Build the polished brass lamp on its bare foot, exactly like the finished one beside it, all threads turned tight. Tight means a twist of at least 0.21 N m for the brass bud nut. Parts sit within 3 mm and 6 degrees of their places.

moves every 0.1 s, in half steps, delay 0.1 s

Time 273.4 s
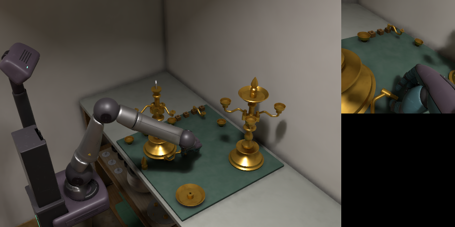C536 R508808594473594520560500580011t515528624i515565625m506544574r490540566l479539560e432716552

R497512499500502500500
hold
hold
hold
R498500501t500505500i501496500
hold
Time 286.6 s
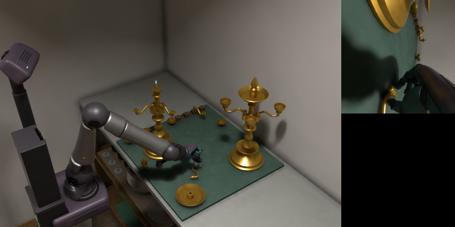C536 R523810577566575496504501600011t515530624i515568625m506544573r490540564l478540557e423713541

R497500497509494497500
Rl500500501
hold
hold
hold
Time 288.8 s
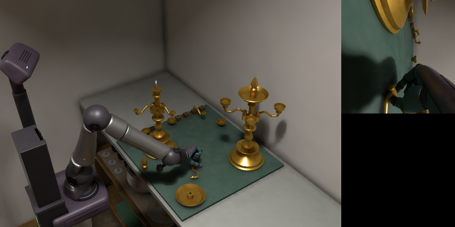C536 R523810576567574504500495600000t514536625i516559625m506544574r490540566l478539559e425714538

Rt502508497i501492498m500500498r500500498l501500499
Rt502512495i502487496m500500497r500500497l501500497
R500498500502500506500t502509497i501492497m500500497
R500498500504500511500t502505498i501496498m500500497r500500497l500500497
R502498499507500519500i501496499m500500497r500500497
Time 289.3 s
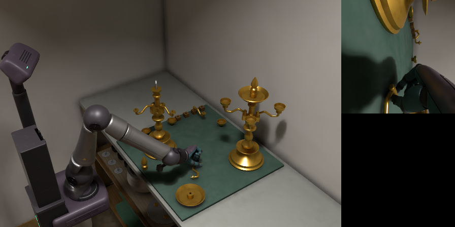C536 R523810576567574504500494600000t514539624i516557625m506544572r490540563l479539557e425714538

R503496497509500526500m500500497l500500498
R505496496511500532500m500500497r500501498l500501498
R505494496510502535500t502507498i500494498m500500497
R505494496511502536500t502506499i500495499r500501498
R505494496511502536500i501494498
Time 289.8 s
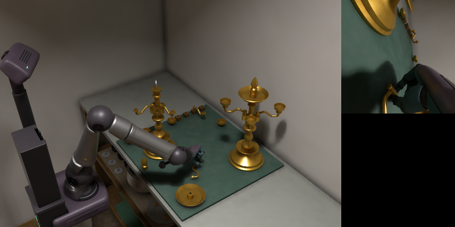C536 R523810576553584509502489599000t513539624i516558625m507544567r490541560l479540554e428715539

R505494496511502536500t503505499i501495499
R505496496511502536500i501495498
R507496495511502536500
R507496495513502536500
R507496495513500536500
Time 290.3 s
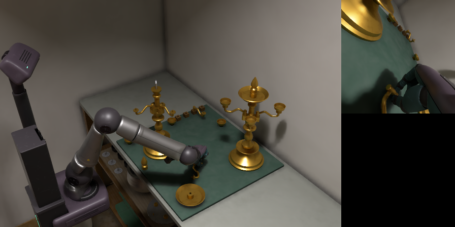C536 R524809576531594515507482598000t513539624i516558625m507544566r490541558l478540553e435719539

R507496495513500536500t503505498i501494498
R507496495513500536500t502505498i500495498
R508496497513502536500
R508496497512502534500
R508496497510502535500i501496499
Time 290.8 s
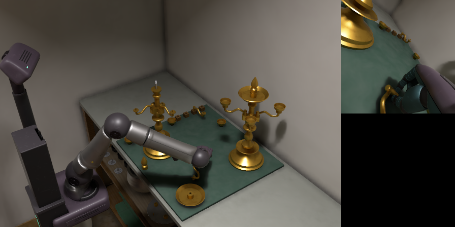C536 R525809575505597524513476596000t514538624i516558625m507544566r490541558l478540553e445726537

R508498497510502535500
R507498495510502535500
R507500495512500534500
R505500496512500534500
R506502498512500534500
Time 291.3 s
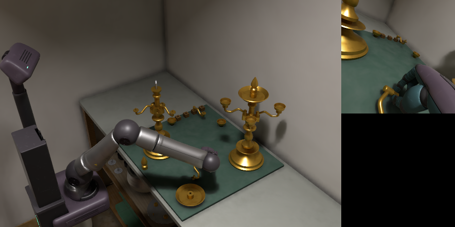C536 R526809575483594531520473594000t514539624i516558625m507544566r490541558l478540553e454733536

R506500498512502534500
R508502497512502534500
R508502497512502534500
R508502497510502535500
R506502498510500535500
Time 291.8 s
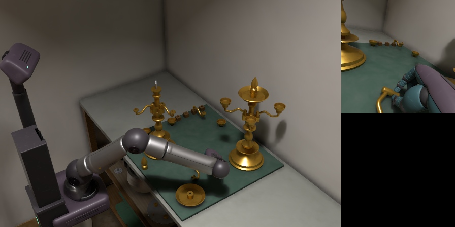C536 R527809575464585538527471592000t514539624i516558625m507544566r490541558l478540553e460740534

R505502496512500534500
R505504496512500534500
R505504496512502534500
R504504499511502532500i500494498
R502502499509502526500
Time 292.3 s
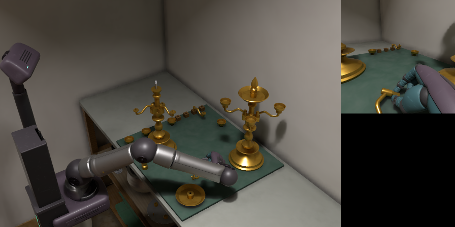C536 R528809574446572544534471589000t514539624i516558625m507544566r490541558l478540553e467751532

R502502499507500519500
hold
R500500500502500506500
hold
hold
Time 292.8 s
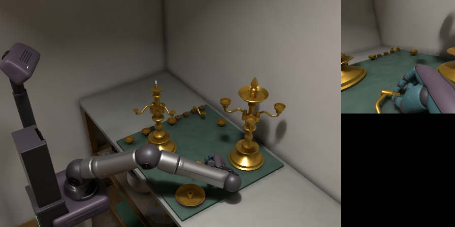C536 R528810574437562547538472588000t514539624i516558625m507544566r490541558l478540553e470757531

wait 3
R496498501
hold
R496496501
hold
hold
R497498503499500498500
R498498505496498495500
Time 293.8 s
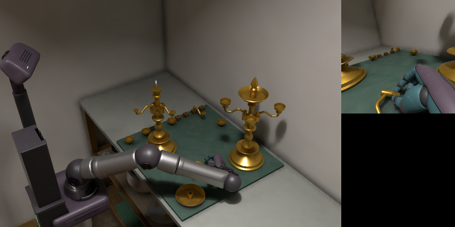C536 R528809574437562547538472588000t514539624i516558625m507544566r490541558l478540553e470757531

R496498508493496492500
R498496511489496487500
R497494516483494483500
R497494520480492480500
R495494523478488474500
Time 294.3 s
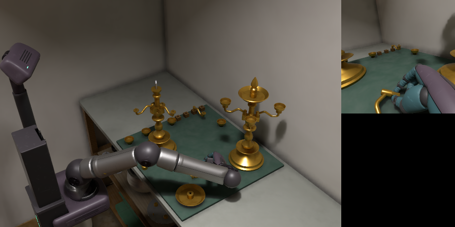C536 R528809576440568543535474590000t514539624i516558625m507544566r490541558l478540553e469754533

R494496525477486470500
R495494527475484466500
R495494527475484464500
R496494529476484464500
R493496528478482463500t500505499i501494498e471456544
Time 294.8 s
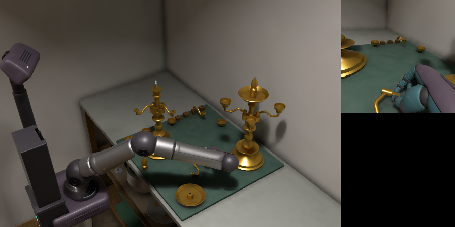C536 R528809580452584526522483596000t515539624i516558625m507544566r490541558l478540553e466747540

R494498525481482464500e472458542
R494498524482484468500e473462537
R495500521485486471500i501495499
R496500518489488476500
R496500514491490482500
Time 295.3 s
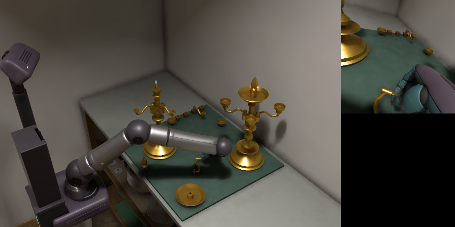C536 R528810585472596508508494600000t515538625i516557625m507544566r490541558l478540553e459737548

R497500510493492487500
Rt499508498i500494498
R497500503499498496500t499509497i501493497m500501499r499501499l500501499
Rt499510497i501492497m500501498l500501498
Rt500511496i502490497m500501498r500501498
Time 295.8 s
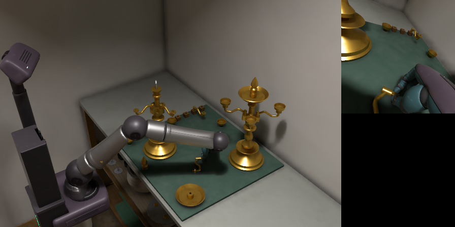C536 R528810586479598504503497600000t515538625i516557625m507544566r490542558l478541553e458736549

Rt500512495i502489496m500500498
Rt500513496
Rt500510497i501491497
Rt500503499i500497499
Rt500499500i500501500m500500501
Rt500497500i500503500
Rt500495500i500505500
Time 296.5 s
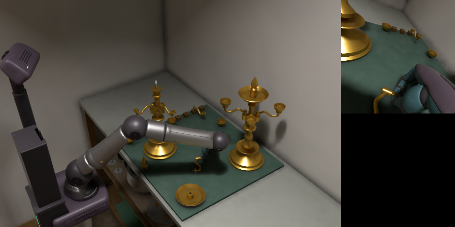C536 R528810586479598504503497600000t514538624i516558625m507545563r490543556l478541551e458735549

Rt500480500i499517500m500500502r500500503l500500503
Rt501478499i499514500m500497505r500499504l500499503
Rt501478499i499509500m500499507r500497504l501497504
Rt501485499m500500506r500498505l501498504
Rm500501505r500499505l501499504
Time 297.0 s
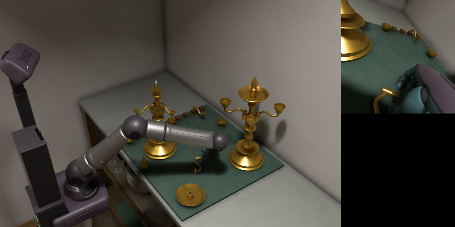C536 R528810586479598504503497600025t515518624i515573625m507543569r490541560l478540555e458735549

Rt500497500
Rt499501500l500500502
R499496498t499503501r500500501
R501484497t499505501
R503470497501500497500t499506501
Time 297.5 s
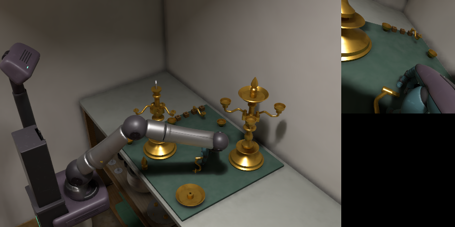C536 R528810586479598504503497600031t515513624i515574625m507544574r490540565l479539559e458735549

R500460489499500490500t500506500
R492456477497498480500
R479460459494496466500t500503500
R467466444493492451500
R456474431494488441500
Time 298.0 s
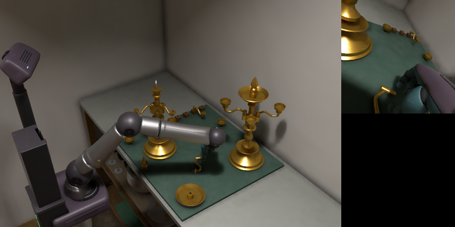C536 R527803582490600502502498600024t515520624i515574625m507544574r490540566l479539559e453730548

R447480428494486434500
R435488432494488430500
R428494441494492430500
R428502453493498439500
R439510466493500450500
